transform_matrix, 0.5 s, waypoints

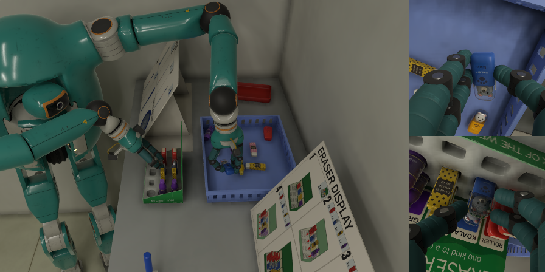R 313 272 58, 28 57 -78, -96 10 -27, 24, tips 0 -18 145, 12 25 147, -12 21 146. L 428 454 75, 4 13 -99, -19 -97 -14, 20, tips 0 25 145, 12 -13 156, -12 -10 156. Base. Camera 1104 35 862, -68 34 -65, 43 90 2
right matrix: 0.077 -0.957 0.278 0.313 -0.818 0.099 0.567 0.272 -0.570 -0.271 -0.776 0.058; gripper: 0.024; thumb: 0.000 -0.018 0.145; index: 0.012 0.025 0.147; middle: -0.012 0.021 0.146
left matrix: 0.980 -0.193 0.044 0.428 -0.197 -0.972 0.130 0.454 0.018 -0.136 -0.991 0.075; gripper: 0.020; thumb: 0.000 0.025 0.145; index: 0.012 -0.013 0.156; middle: -0.012 -0.010 0.156
base: 0.000 0.000 0.000

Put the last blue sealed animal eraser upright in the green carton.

right matrix: 0.077 -0.957 0.278 0.312 -0.818 0.099 0.567 0.271 -0.570 -0.271 -0.776 0.079; gripper: 0.027; thumb: 0.000 -0.023 0.145; index: 0.012 0.023 0.147; middle: -0.012 0.021 0.145
left matrix: 0.981 -0.192 0.040 0.427 -0.196 -0.972 0.132 0.454 0.014 -0.137 -0.990 0.088; gripper: 0.005; thumb: 0.000 0.019 0.143; index: 0.012 -0.008 0.155; middle: -0.012 -0.008 0.156
